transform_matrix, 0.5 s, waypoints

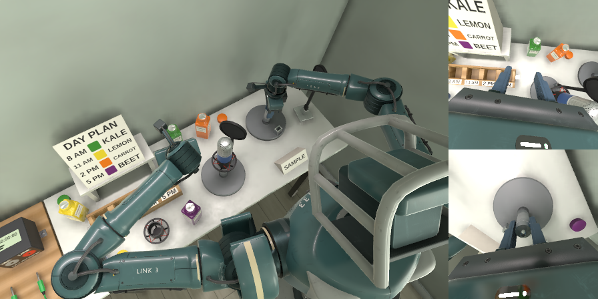R 547 -64 88, 1 1 -100, 98 -20 1, 27. L 397 316 258, 54 13 -83, 15 -99 -5, 48. Base. Camera 3 292 1040, 41 -14 -90, -28 -96 2
right matrix: 0.196 0.981 0.007 0.547 0.981 -0.196 0.006 -0.064 0.007 0.005 -1.000 0.088; gripper: 0.027
left matrix: 0.827 0.154 0.541 0.397 0.100 -0.987 0.129 0.316 0.553 -0.052 -0.831 0.258; gripper: 0.048
base: 0.000 0.000 0.000

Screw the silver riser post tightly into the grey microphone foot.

right matrix: 0.945 0.326 0.008 0.547 0.326 -0.945 0.007 -0.064 0.010 -0.004 -1.000 0.086; gripper: 0.019
left matrix: 0.827 0.154 0.540 0.397 0.100 -0.987 0.129 0.316 0.553 -0.053 -0.832 0.257
